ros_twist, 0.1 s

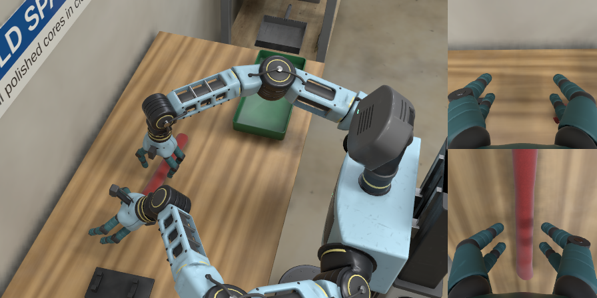R 591 -45 50, 9 -1 -100, -99 8 -9, 58, tips 18 -37 131, 19 37 131, -19 37 131, -19 -37 131. L 628 172 99, 77 0 -64, 0 -100 0, 96, tips 19 56 131, 19 -56 131, -19 -56 131, -19 56 131. Base. Camera 171 681 1156, 19 -59 -79, -95 -31 0

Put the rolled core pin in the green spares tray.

right_twist: {linear: {x: -0.004, y: -0.005, z: -0.053}, angular: {x: -0.02, y: 0.05, z: 0.00}}
right_gripper: {position: 0.048}
right_thumb: {thumb_x: 0.000, thumb_y: 0.013, thumb_z: 0.000}
right_index: {index_x: 0.000, index_y: -0.010, index_z: 0.000}
right_middle: {middle_x: 0.000, middle_y: -0.012, middle_z: 0.000}
right_ring: {ring_x: 0.000, ring_y: 0.012, ring_z: 0.000}
left_twist: {linear: {x: 0.000, y: 0.000, z: 0.000}, angular: {x: 0.00, y: 0.00, z: 0.00}}
left_gripper: {position: 0.096}
left_thumb: {thumb_x: 0.000, thumb_y: 0.000, thumb_z: 0.000}
left_index: {index_x: 0.000, index_y: 0.000, index_z: 0.000}
left_middle: {middle_x: 0.000, middle_y: 0.000, middle_z: 0.000}
left_ring: {ring_x: 0.000, ring_y: 0.000, ring_z: 0.000}
cmd_vel: {linear: {x: 0.000, y: 0.000}, angular: {z: 0.00}}
